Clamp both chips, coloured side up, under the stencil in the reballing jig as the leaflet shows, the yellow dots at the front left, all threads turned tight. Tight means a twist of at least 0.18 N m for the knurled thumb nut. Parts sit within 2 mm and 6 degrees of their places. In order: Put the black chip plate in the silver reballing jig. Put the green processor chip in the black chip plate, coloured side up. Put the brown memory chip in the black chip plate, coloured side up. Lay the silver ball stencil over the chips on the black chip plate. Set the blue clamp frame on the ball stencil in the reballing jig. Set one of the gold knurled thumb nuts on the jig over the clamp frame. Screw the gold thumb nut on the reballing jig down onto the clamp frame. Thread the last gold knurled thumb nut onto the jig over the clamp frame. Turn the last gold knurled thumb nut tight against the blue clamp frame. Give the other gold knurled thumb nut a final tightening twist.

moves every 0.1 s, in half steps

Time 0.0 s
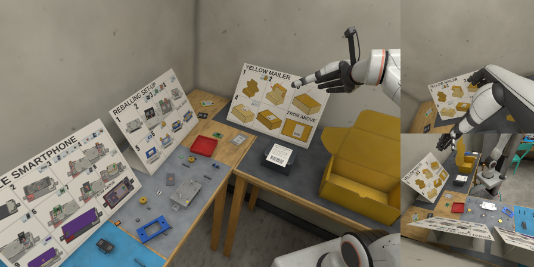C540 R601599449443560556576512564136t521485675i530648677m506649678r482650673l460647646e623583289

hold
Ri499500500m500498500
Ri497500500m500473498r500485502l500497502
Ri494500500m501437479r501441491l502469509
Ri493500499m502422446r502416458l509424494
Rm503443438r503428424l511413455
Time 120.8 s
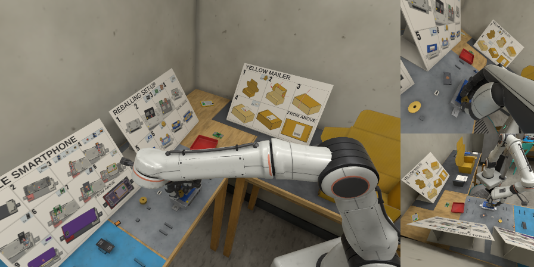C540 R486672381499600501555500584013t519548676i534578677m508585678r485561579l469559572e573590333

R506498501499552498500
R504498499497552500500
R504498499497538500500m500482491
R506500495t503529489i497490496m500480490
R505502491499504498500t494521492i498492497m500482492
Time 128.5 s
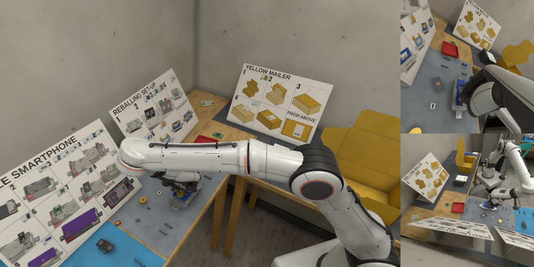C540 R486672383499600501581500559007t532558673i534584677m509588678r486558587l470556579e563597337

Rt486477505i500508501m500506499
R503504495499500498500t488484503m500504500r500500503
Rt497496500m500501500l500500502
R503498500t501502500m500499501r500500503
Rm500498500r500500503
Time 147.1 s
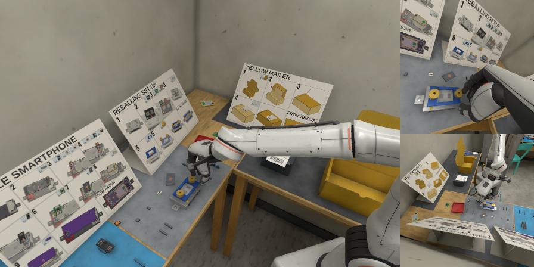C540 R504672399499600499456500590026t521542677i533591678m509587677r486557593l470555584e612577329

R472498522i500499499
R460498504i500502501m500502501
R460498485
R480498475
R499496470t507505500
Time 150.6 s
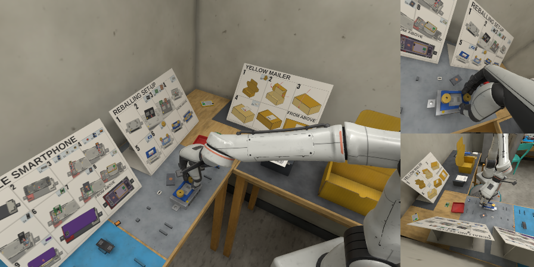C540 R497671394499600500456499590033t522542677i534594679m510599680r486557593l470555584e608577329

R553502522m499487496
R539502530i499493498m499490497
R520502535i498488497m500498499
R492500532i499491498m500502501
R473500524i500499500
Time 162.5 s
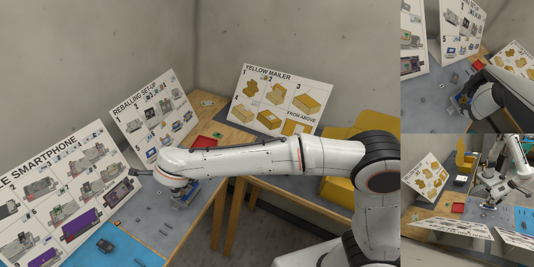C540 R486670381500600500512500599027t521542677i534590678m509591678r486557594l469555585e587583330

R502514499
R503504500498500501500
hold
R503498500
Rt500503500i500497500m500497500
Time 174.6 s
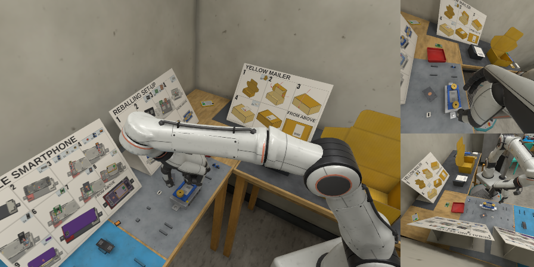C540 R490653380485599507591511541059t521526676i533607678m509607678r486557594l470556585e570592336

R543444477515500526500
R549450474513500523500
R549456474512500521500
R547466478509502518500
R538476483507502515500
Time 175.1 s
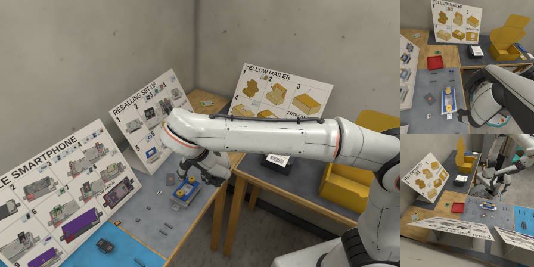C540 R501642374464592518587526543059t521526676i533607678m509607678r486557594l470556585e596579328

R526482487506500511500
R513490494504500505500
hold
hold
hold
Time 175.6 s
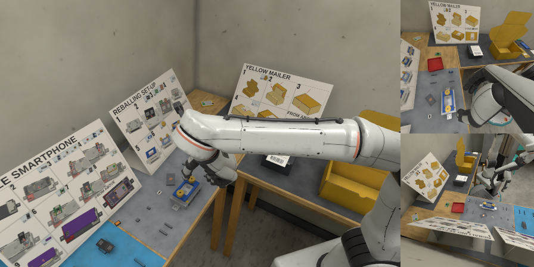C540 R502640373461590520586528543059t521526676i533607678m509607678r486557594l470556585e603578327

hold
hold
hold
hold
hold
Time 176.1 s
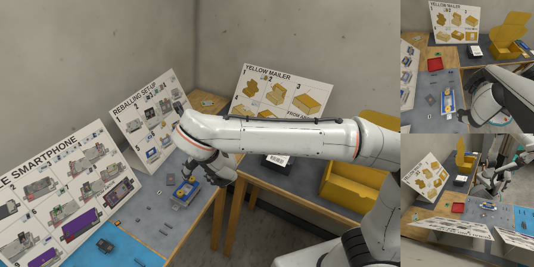C540 R503640373461590520586528543059t521526676i533607678m509607678r486557594l470556585e603578327

hold
hold
hold
hold
hold
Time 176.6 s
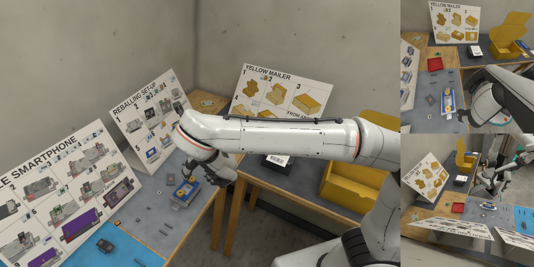C540 R503640373461590520586528543059t521526676i533607678m509607678r486557594l470556585e603578327

done
